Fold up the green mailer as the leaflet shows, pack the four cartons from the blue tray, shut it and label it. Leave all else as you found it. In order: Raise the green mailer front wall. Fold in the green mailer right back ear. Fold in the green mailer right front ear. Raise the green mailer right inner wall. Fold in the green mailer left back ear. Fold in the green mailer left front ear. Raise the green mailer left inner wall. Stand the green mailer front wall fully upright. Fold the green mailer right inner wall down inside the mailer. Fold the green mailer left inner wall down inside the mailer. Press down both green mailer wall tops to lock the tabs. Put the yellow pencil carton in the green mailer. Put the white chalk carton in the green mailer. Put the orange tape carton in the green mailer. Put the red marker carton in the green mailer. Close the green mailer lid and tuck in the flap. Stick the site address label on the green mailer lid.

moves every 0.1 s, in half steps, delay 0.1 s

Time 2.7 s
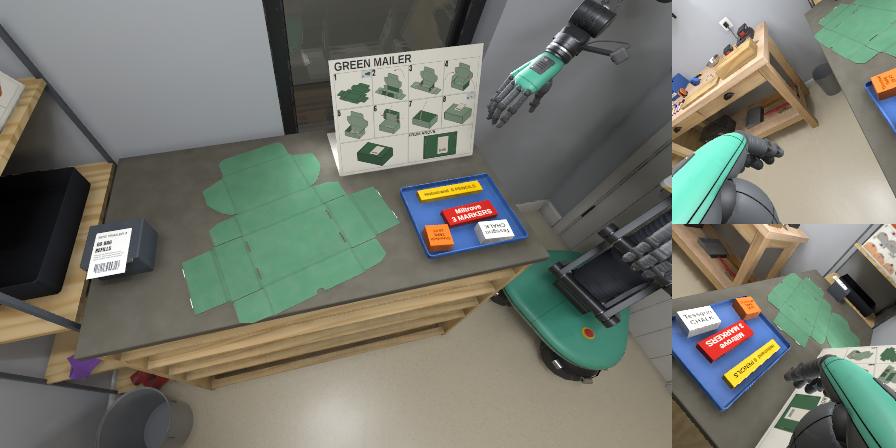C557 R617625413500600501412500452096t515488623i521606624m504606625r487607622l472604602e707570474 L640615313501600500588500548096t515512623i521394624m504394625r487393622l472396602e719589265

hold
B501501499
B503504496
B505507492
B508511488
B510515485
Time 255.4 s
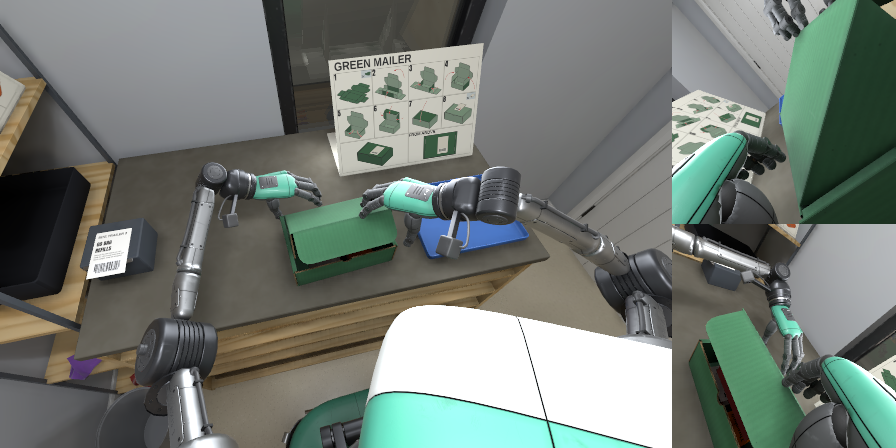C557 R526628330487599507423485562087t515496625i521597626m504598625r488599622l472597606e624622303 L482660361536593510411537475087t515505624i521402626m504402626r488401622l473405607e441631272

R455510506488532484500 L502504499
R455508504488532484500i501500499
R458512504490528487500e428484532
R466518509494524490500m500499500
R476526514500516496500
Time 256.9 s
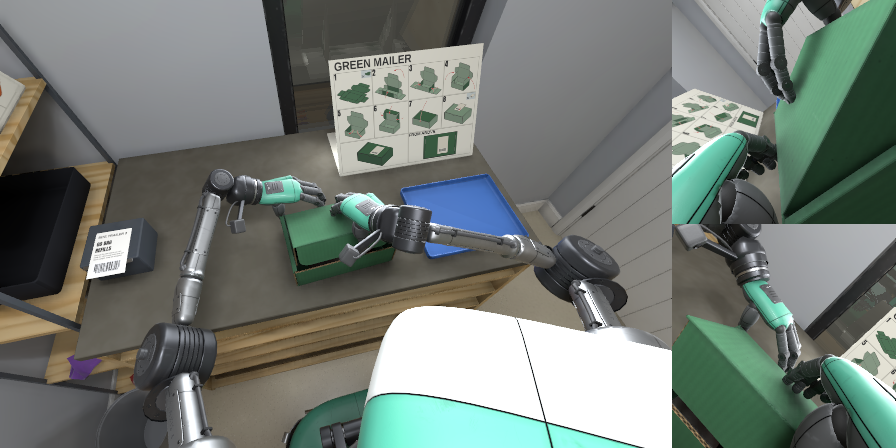C557 R511645339488598517448479583090t515494624i521600625m504598625r488599622l472597606e612628307 L483661361536593510411538475087t515505624i521403625m504402626r488401622l473405607e441631271

Rt501505501 Li501498500
hold
Rt501506501i500495501
R500504500496500498500
R501506502491500496500t501506502 Li501499500
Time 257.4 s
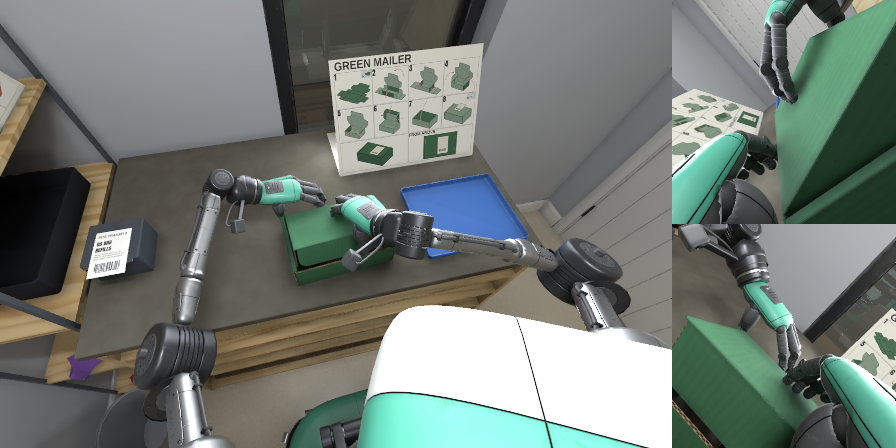C557 R511645339487598517448479583089t515495624i521599625m504598625r488599622l472597606e612628307 L483661361536593510411538475087t515505624i521402625m504402626r488401622l473405607e441631271

R501508502489498497500i500495502m500500501 L484484500
R502510496 L457456498
R503510493t501505501i500494502 L445438482500498500500
R502508492t500502500i500496501m500499500r500499500l500501500 L457438460499494498500
R502508492t499504501i500494501m500497500r500495500l500498501 L481444437498488497500i499501500
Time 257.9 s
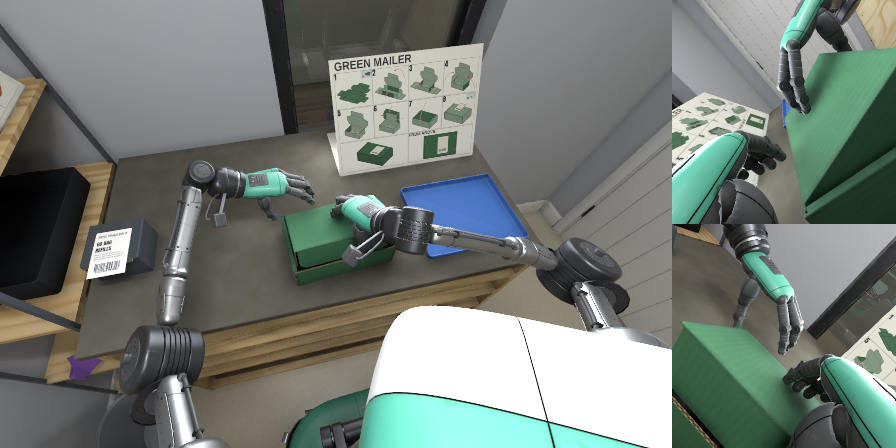C557 R511645338488598513448482583088t516497625i521600625m504600626r488599622l472597606e612628307 L474652358536593511411538474088t515505624i522401625m504402626r488401622l473405607e437628270

Rt499505501m500496500 L504450418497482495500e431520413
L518456405499480494500
L524458401499480494500
L525460403497480495500
L527466405497482495500
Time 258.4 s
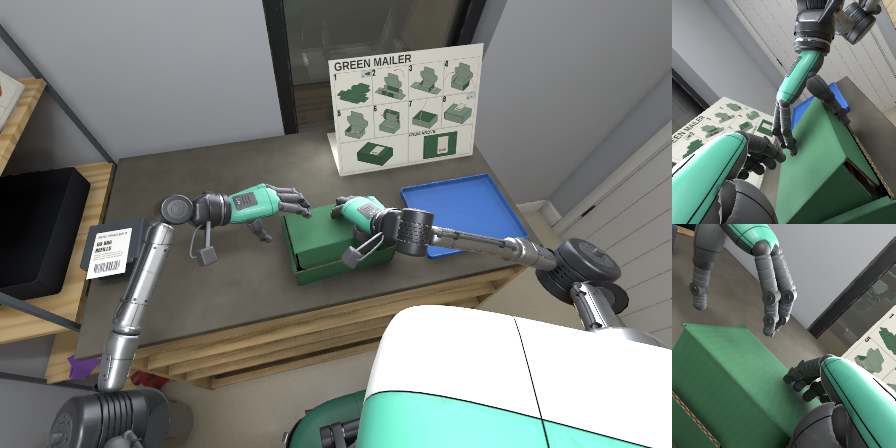C557 R511646338488598513448482584089t516497625i521601625m504601625r488595622l472595607e612628307 L477638333537591517420541457087t515505624i521402625m504402626r488401622l473405607e418632242

R509490492 L529486412499488494500
R523460484e514476503 L531516423498494497500e475482424
R535436488e519464505 L525534445496498500500e485484448
R539426500t500503500r500504500l500503498 L515534470490502503500
R534444505t500495498i500503499m500501499 L506532487487504506500
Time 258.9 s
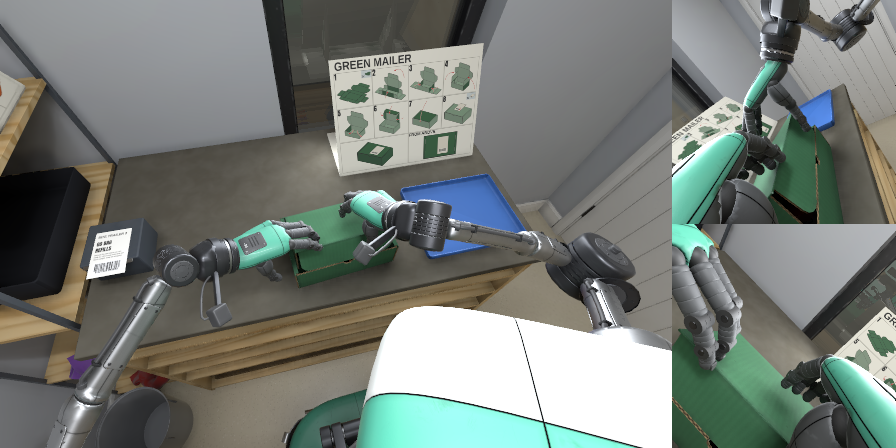C557 R518634336488599512447483583079t515502626i521594626m504597625r488595622l472596607e616622307 L484641316537592516423540450088t515505624i521402625m504401625r488401622l473405607e412628226

R516472504499500498500m500501500 L503532493486504508500
L501534495485504509500m500501500
R498498501t500498500 L501534497485504509500
L499530498488502507500
L500524500491500505500
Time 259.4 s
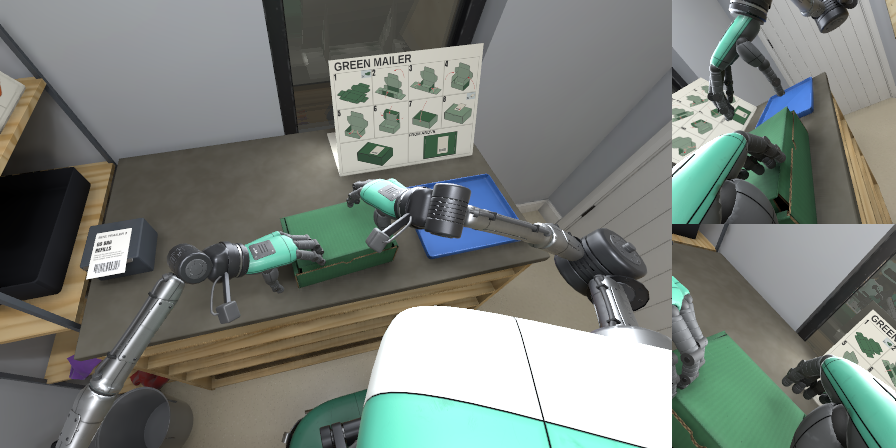C557 R520631336489599512447484583087t515496624i521598625m504598625r488598622l473595607e617621308 L484649314531595504419529449088t515505624i521402625m504401625r488401622l473405607e413629229

L500522500493500504500
L500520500m500503500
L500516500497500502500
hold
L500482500
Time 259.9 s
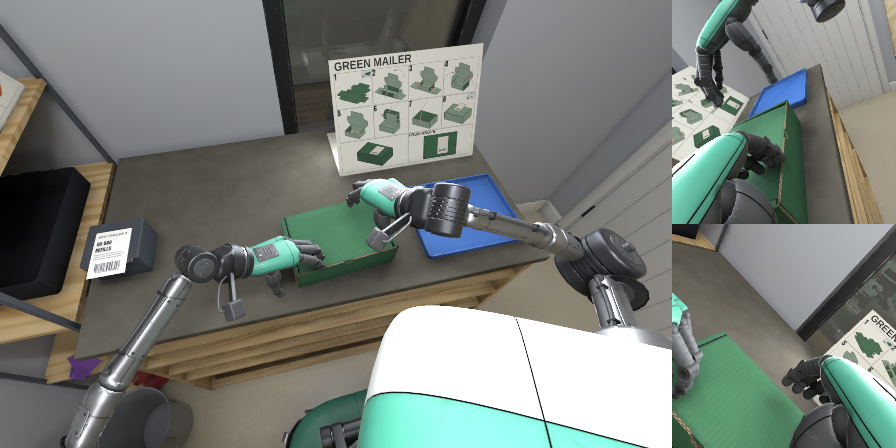C557 R520631336489599512447484583087t515496624i521598625m504598625r488598622l473595607e616621308 L484653314530596500419525448088t515505624i521402625m505401625r488401622l473405607e414630230

L500446500m499503501
L500436500m499501500
L499466498m500499500
hold
L500498500
